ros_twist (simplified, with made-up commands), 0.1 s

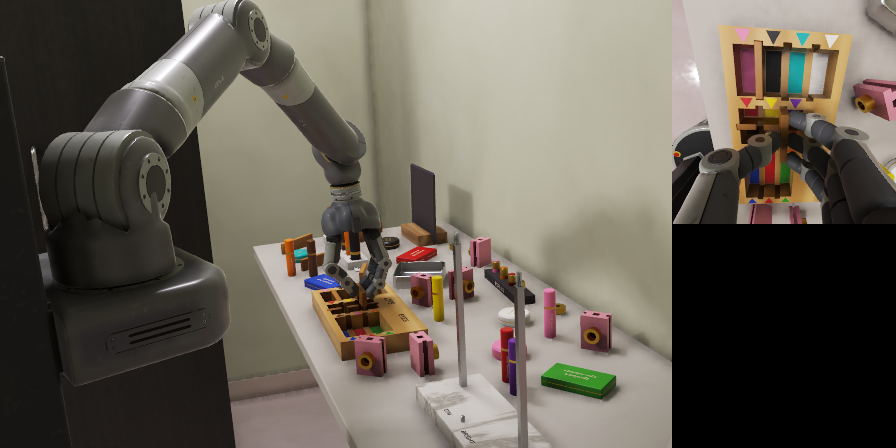R 640 366 80, 4 -6 -100, 92 -38 6, 4, tips 0 -15 176, 30 13 178, 0 13 178, -30 13 178. Base. Camera -218 -913 593, 52 82 -24, 83 -55 -8

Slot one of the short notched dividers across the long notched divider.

twist: {linear: {x: 0.000, y: 0.004, z: -0.012}, angular: {x: -0.05, y: 0.03, z: -0.07}}
gripper: {position: 0.000}
thumb: {thumb_x: 0.000, thumb_y: 0.000, thumb_z: 0.000}
index: {index_x: 0.000, index_y: 0.000, index_z: 0.000}
middle: {middle_x: 0.000, middle_y: 0.000, middle_z: 0.000}
ring: {ring_x: 0.000, ring_y: 0.000, ring_z: 0.000}
cmd_vel: {linear: {x: 0.000, y: 0.000}, angular: {z: 0.00}}
